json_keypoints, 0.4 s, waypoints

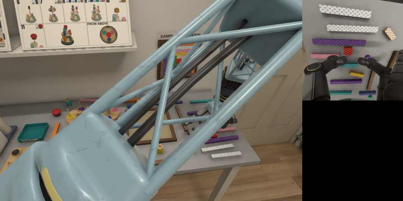R 710 -312 56, -2 6 -100, -41 91 6, 28, tips 0 -27 158, 30 125 157, 0 24 160, -30 125 157. Camera 92 -165 679, 75 19 -63, 25 -97 1
{"arm": {"points": [712.9, -318.8, 175.5, 720.0, -333.5, 54.2, 700.4, -289.6, 57.3], "thumb": [0.0, -27.2, 157.8], "index": [30.3, 125.0, 156.6], "middle": [0.0, 24.2, 160.0], "ring": [-30.3, 125.0, 156.6]}}

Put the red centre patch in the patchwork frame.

{"arm": {"points": [712.5, -333.5, 161.5, 719.3, -348.1, 40.2, 700.3, -304.2, 43.3], "thumb": [0.0, -27.8, 158.4], "index": [30.3, 124.5, 156.8], "middle": [0.0, 24.4, 159.9], "ring": [-30.3, 124.5, 156.8]}}
